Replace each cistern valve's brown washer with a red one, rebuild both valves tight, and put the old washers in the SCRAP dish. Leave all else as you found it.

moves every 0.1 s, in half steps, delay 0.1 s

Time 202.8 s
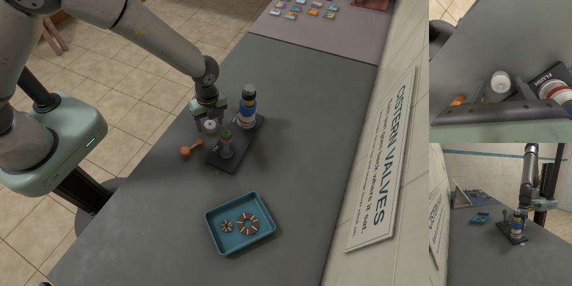C556 R487661373500600499591500542067e428537352

Re500502500
hold
hold
R500500500500500500460
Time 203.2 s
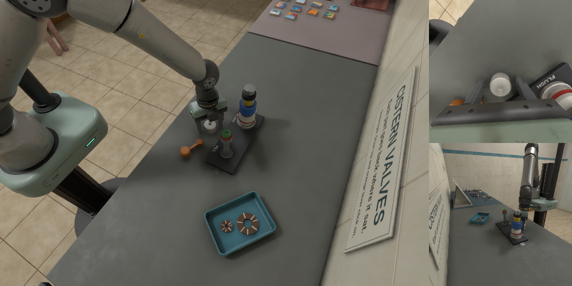C556 R487662373500600499591500542067e428538352

R500500500500500500460
R500500500500500500460
R500500500500500500490
R500500500500500500490
R500500500500500500490
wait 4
R500482500500492500500
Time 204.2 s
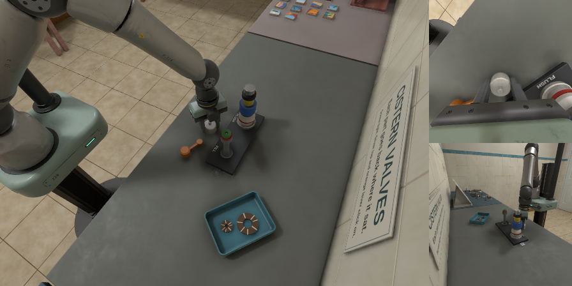C556 R487662372500600499591500542042e428538352

R502462498500484500500
R507442484500476500500
R514430470500468500500
R518424461500464502500
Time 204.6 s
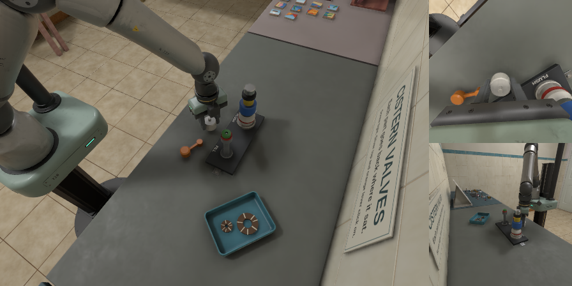C556 R488652370500600499584500555042e423532346

R520424459500464502500
R522424457500464500500
R521426455500464500500e480478472
R525430452500464500500e484484473
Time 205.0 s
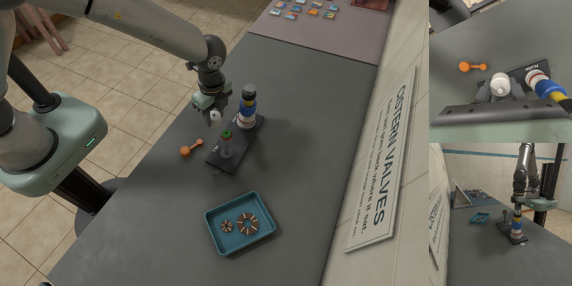C556 R492637362500600500568500573042e420529340

R526442450500466500500
R527462443500466500500
R528482441500468500500
R522504457500474500500
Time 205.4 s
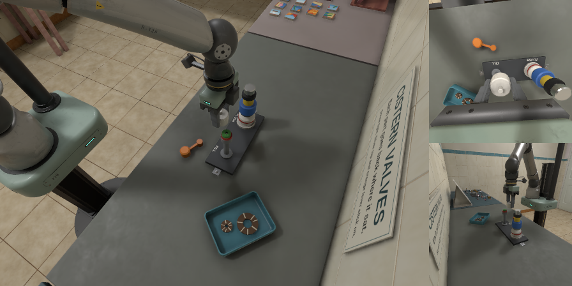C556 R498624349500600500543500590042e418527331

R510518480500482500500
R503516495500490500500
R502508498
hold
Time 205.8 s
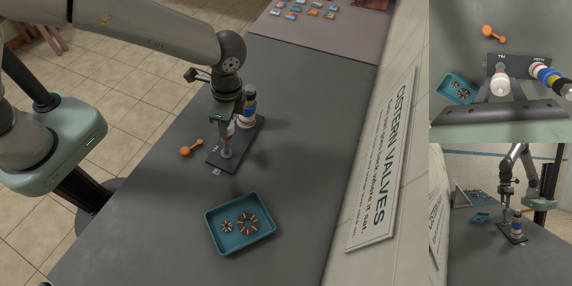C556 R500627345500600500532500595042e420529329

R500500500
hold
hold
R500510500
R498518500
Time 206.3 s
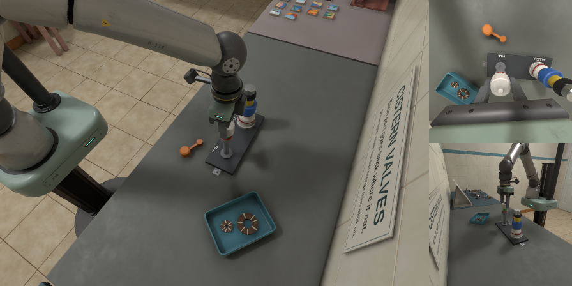C556 R500628345500600500532500595042e420530329

R500522500
R500522500
R500524500
R500522500
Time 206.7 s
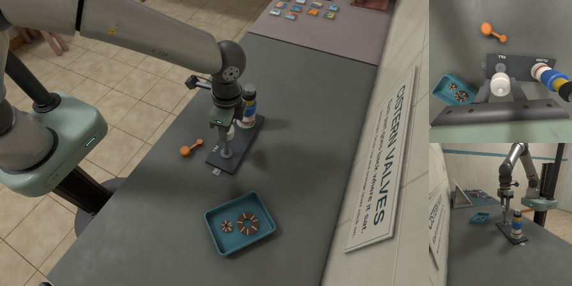C556 R500633345500600500533500595042e422531329

R500514502
hold
hold
R500506500500544500500
R500506500500590500500
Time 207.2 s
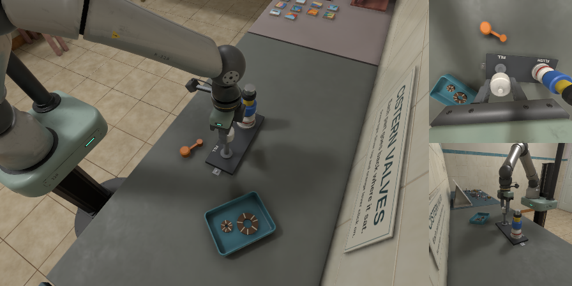C556 R500634345500600500533500595042e423532329

R500506500500606500500
R500506500500606500500
R500506500500608500500e500498537
R500506500500608500500
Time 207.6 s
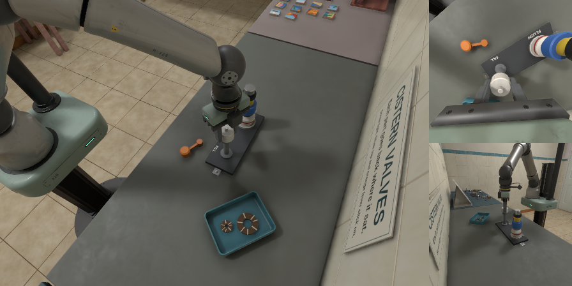C556 R500634345500600500591500541042e422531337

R500506500500608500500
R500506500500610500500
R498506500500608500500
R498506500500608500500
